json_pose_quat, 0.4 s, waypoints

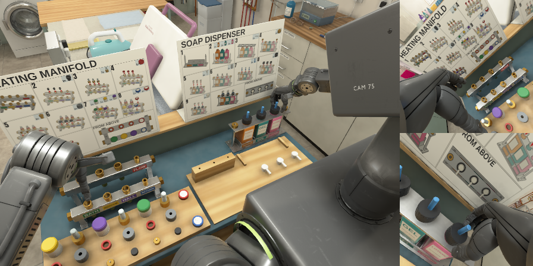R 581 -393 152, 1 0 -100, 100 0 1, 41, tips 12 10 105, 17 62 104, 3 66 105, -10 67 102, -23 71 92. L 398 348 333, 0 0 -100, -100 0 0, 81, tips 13 10 103, 18 -89 104, 3 -90 105, -11 -90 102, -24 -88 86. Base. Camera -13 275 794, 64 -33 -69, -45 -89 1
{"right": {"position": [0.581, -0.393, 0.152], "rotation": [0.004, 0.707, 0.708, 0.007], "gripper": 0.041, "thumb": [0.012, 0.010, 0.105], "index": [0.017, 0.062, 0.104], "middle": [0.003, 0.066, 0.105], "ring": [-0.010, 0.067, 0.102], "little": [-0.023, 0.071, 0.092]}, "left": {"position": [0.398, 0.348, 0.333], "rotation": [0.000, -0.707, 0.707, 0.000], "gripper": 0.081, "thumb": [0.013, 0.010, 0.103], "index": [0.018, -0.089, 0.104], "middle": [0.003, -0.090, 0.105], "ring": [-0.011, -0.090, 0.102], "little": [-0.024, -0.088, 0.086]}, "base": [0.000, 0.000, 0.000]}

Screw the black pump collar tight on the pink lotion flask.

{"right": {"position": [0.583, -0.387, 0.141], "rotation": [-0.001, 0.707, 0.707, -0.001], "gripper": 0.045, "thumb": [0.013, 0.009, 0.105], "index": [0.017, 0.068, 0.105], "middle": [0.003, 0.068, 0.105], "ring": [-0.010, 0.068, 0.102], "little": [-0.023, 0.070, 0.092]}, "left": {"position": [0.401, 0.347, 0.332]}, "base": [0.000, 0.000, 0.002]}
